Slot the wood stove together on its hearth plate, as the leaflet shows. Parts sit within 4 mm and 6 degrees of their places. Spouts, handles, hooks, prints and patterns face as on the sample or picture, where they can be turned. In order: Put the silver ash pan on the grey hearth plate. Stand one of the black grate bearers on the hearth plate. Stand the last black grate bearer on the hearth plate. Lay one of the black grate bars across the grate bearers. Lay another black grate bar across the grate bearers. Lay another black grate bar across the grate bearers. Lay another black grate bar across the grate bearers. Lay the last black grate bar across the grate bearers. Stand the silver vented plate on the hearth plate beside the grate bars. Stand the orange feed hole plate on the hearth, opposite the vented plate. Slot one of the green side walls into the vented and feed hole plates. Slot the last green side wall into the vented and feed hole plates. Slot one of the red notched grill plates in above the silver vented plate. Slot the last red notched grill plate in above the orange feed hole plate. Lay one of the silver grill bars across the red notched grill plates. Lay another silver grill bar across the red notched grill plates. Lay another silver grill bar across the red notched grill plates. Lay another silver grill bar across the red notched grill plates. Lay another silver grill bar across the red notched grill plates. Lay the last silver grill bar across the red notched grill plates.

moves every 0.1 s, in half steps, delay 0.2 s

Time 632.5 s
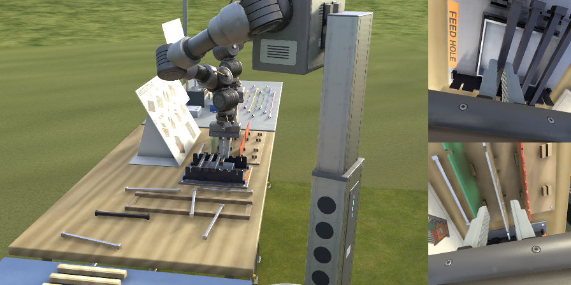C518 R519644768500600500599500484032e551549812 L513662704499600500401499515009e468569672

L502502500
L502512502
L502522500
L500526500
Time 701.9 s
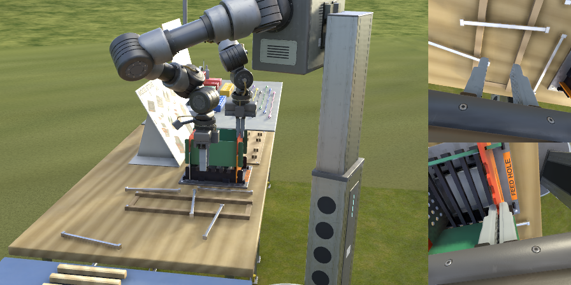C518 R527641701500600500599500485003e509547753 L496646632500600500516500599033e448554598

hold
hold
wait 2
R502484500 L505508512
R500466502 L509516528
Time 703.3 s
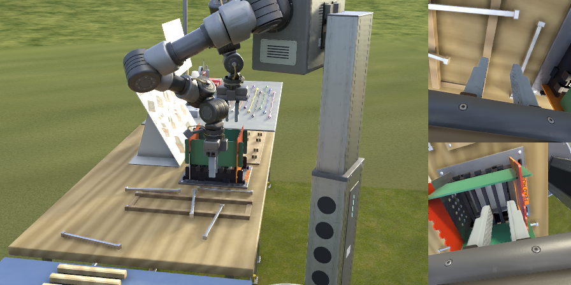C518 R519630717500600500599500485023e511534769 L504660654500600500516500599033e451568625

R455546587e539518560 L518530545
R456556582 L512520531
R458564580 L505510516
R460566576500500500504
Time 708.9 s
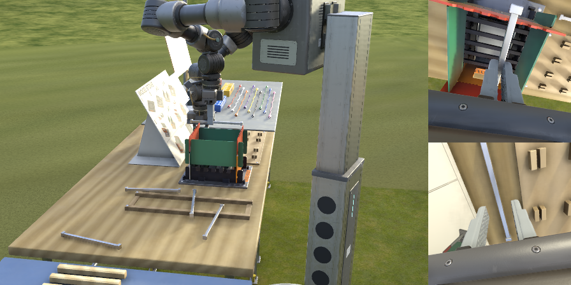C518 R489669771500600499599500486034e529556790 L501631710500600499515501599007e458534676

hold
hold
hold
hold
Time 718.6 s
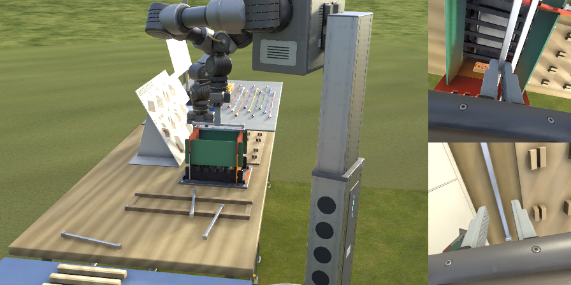C518 R489669771500600500599500486034e529556790 L507632707500600500515500599007e461536679

L502522500
L500526500
L498522500
L500518498
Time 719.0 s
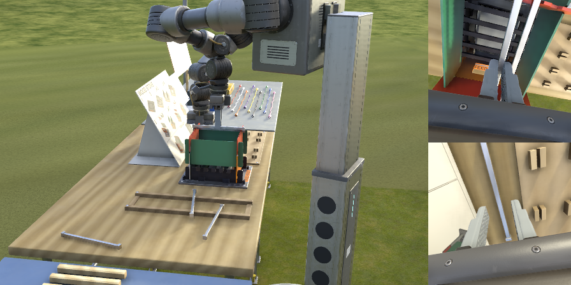C518 R489669771500600499599500486034e529556790 L507635707500600500515500599007e461539679

L500510500
L500504500
hold
hold
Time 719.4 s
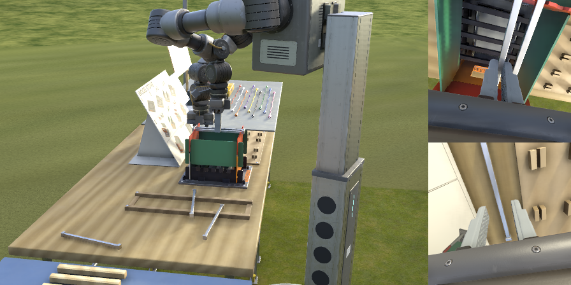C518 R489669771500600499599500486034e529556790 L507638707500600500515500599007e461542679

L500500500500500500500
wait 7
L500500500500500500510
L500500500500500500505
hold
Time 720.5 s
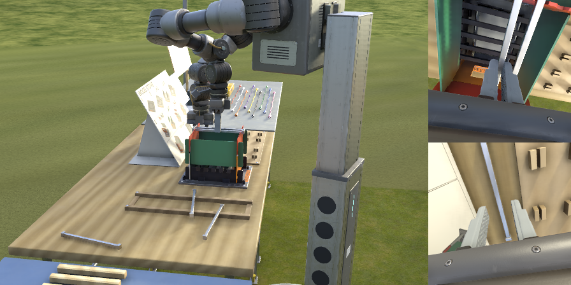C518 R489669771500600499599500486034e529556790 L507638707500600500515500599007e461542678

hold
hold
hold
hold
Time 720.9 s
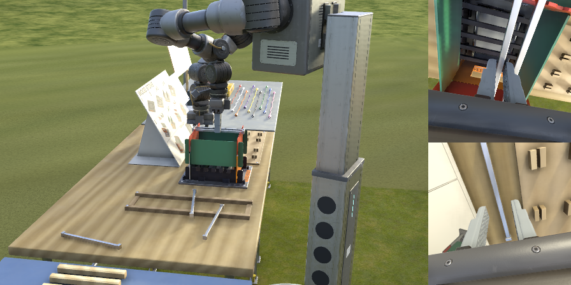C518 R489669771500600499599500486034e529556790 L507638707500600500515500599012e461542679

hold
L500482500
L500466496500502500500
L495454480500510500500
L490458460500520500504
L485472445500532500500
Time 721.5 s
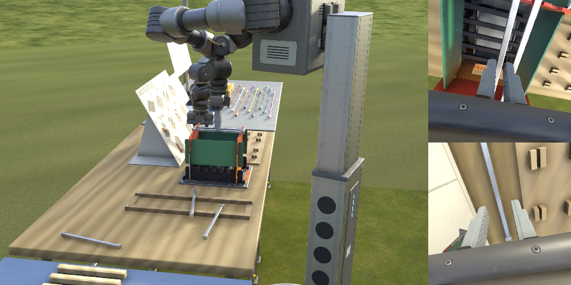C518 R489669771500600499599500486034e529556790 L507635707500600500515500599012e461539679

L482490433500538500506
L480504427500540500500
L480510427498540500500
L480514427498542500500
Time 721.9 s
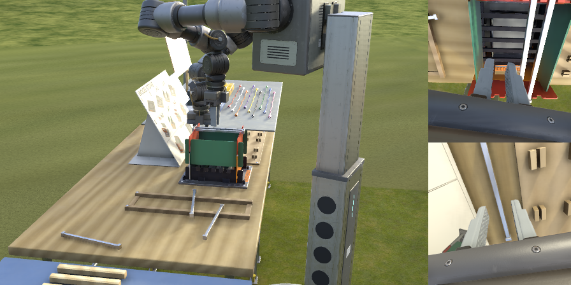C518 R489669771500600499599500486034e529556790 L504629695500600501537499593018e456534672

L480516427500540500504
L480522427500540500500e475516441
L480530427500540500500e479524437
L478538427500540500500
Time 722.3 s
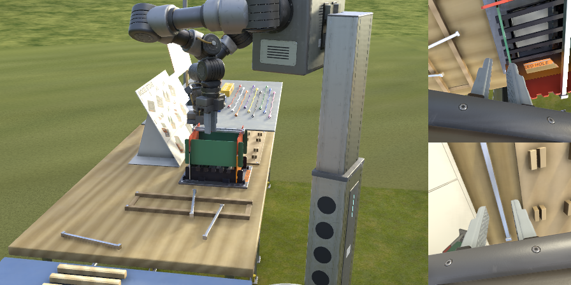C518 R489669771500600499599500486034e529556790 L500632681500600500562500579022e450537661

L480544427500540500505
L480552427500542500500
L480556427500542500500
L480558427500540502500e498558384
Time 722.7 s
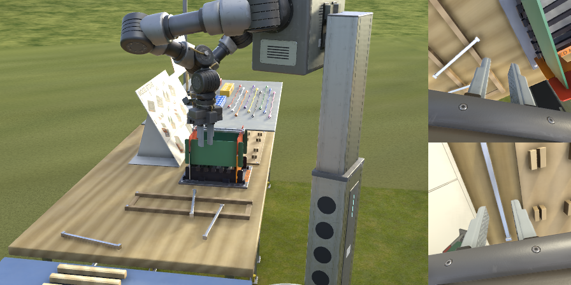C518 R489669771500600499599500486034e529556790 L496640666500600500581500558027e445543646

L480558427500540502504e507558373
L480560427500542500500e515550371
L480558427500542500500
L480556429500540500500
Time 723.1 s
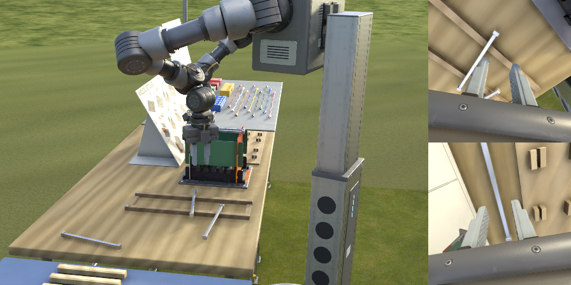C518 R489669771500600499599500486034e529556790 L492652652500600500594500533031e445555623

L480552435500538500503
L485542449500530500500e526516417
L490528462500522500500e524516433
L495516480500512500500
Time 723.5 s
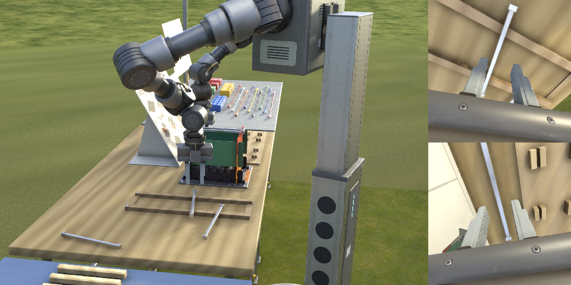C518 R489669771500600500599500486034e529556790 L488663638500600499600500507034e449560601

hold
hold
hold
L500498500
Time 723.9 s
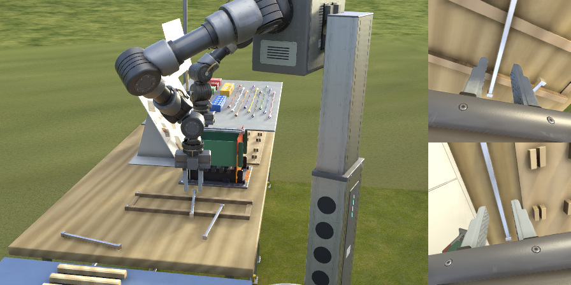C518 R489669771500600500599500486034e529556790 L487666634500600500600500499034e453563592

L500508500502500500492
L500528500
L502542500500502500490
L502544500
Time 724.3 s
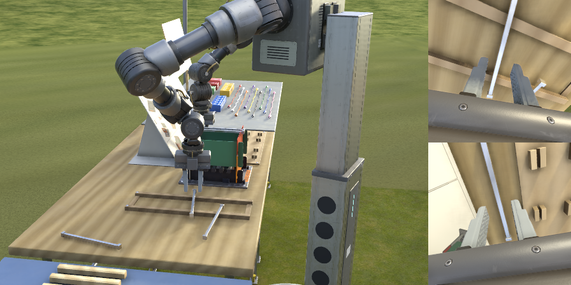C518 R489669771500600499599500486034e529556790 L487667634500600500600500499034e453563592

L500538502
L500528502
L502518500
hold
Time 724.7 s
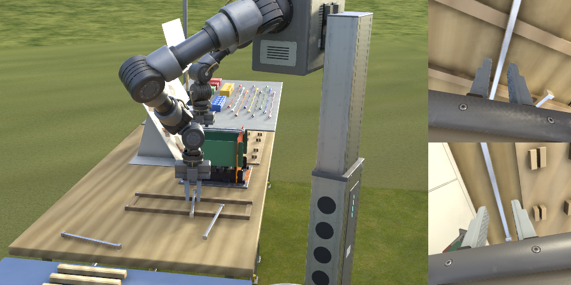C518 R489669771500600499599500486034e529556790 L487675634500600500600500499024e455568593

hold
L500500500
L500500500500500500476
hold
hold
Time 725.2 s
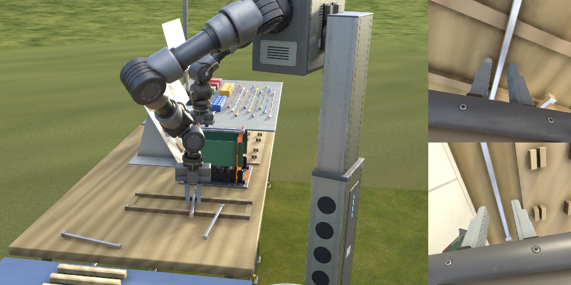C518 R489669771500600500599500486034e529556790 L487677634500600500600500499024e456569593

hold
hold
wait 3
L500480500
L500460504500496500500
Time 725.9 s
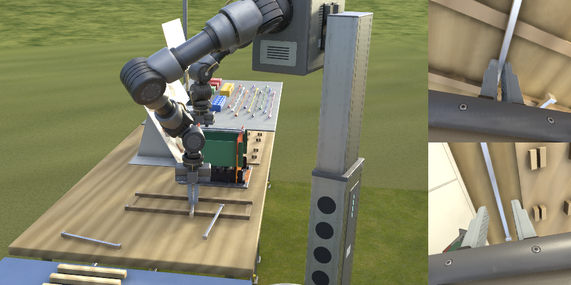C518 R489669771500600499599500486034e529556790 L487677634500600500600500499007e456569593

L497436520500488500500
L496420538500480500500e470462540
L495408556500472500500e463456564
L496406566498466500500e460454584
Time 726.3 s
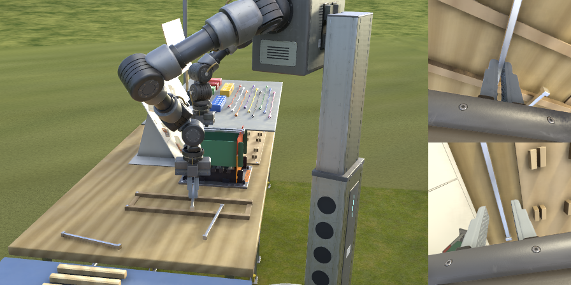C518 R489669771500600500599500486034e529556790 L487670635500600500600500502007e454566593

L496404570498462500500e463448598
L498404570498462500500e466438604
L502402570500460500500
L506408570500460500500e480420609
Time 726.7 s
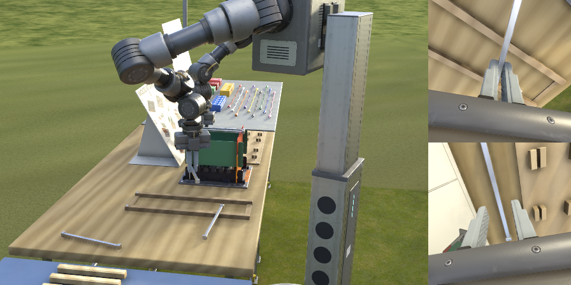C518 R489669771500600499599500486034e529556790 L486652648500600500597500524007e446556607

L510422570500460500500e488416611
L512442567498460500500e500432604
L516464569498458500500e507458592
L518482569500458500500e514480581
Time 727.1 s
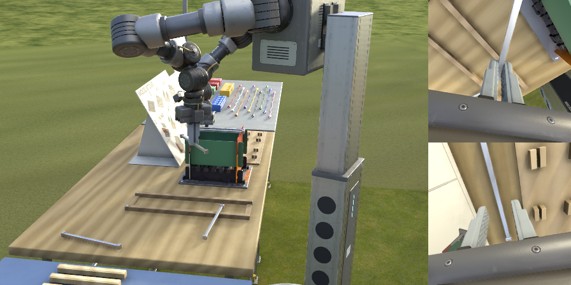C518 R489669771500600500599500486034e529556790 L487633661500600501587500550007e442541628

L522496565502460500500e518492573
L526498565502460500500e520500569
L530500565500458500500e524498575
L532498564500458500500e530480582
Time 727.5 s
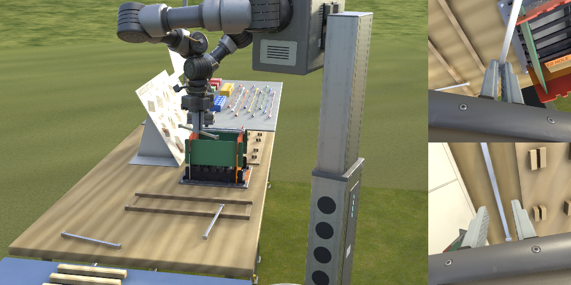C518 R489669771500600499599500486034e529556790 L490629675500600500569500572007e444535645

L536498564500460500500e532478580
L538498564502460500500e536490572
L541504560500460500500
L543510556500460500500
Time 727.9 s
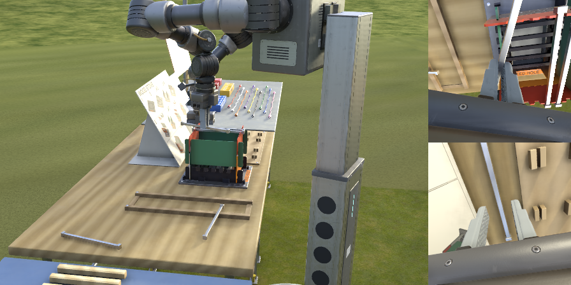C518 R489669771500600499599500486034e529556790 L496629688500600500546500589007e449532661

L537514546502468500500
L528514535502476500500
L515508517500486500500
hold
